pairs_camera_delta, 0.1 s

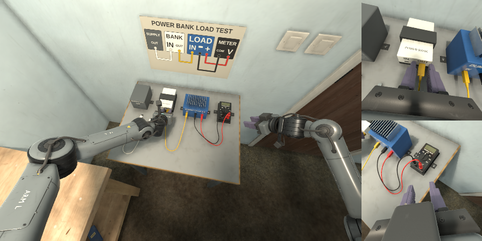R 334 6 740, -36 -9 93, 82 -50 27, 36. L -78 -51 874, 14 -39 91, 98 16 -8, 27. Base. Head 0 62. Camera 809, 0 -47 -88

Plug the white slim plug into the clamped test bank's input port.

R: position x=+0 y=+0 z=+0 | L: position x=-3 y=+1 z=-14 rotation rx=+0.0 ry=+0.2 rz=+0.2 grip=-2
